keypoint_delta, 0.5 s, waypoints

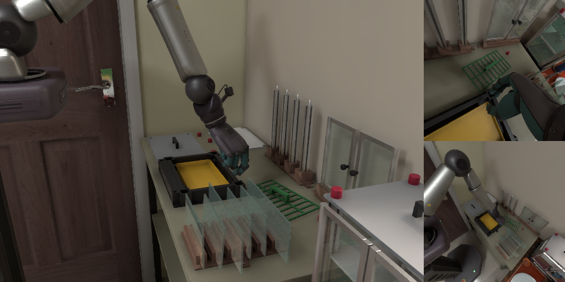R 52 422 922, -8 96 28, 80 23 -55, 24, tips 15 27 124, 23 66 125, 6 66 125, -10 40 66, -22 39 59. Base. Camera 506, 0 35 94, 100 1 0

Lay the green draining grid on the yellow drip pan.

R570495485499511464507496515t500500500i500500500m500500500r500500500l500500500 B500500500
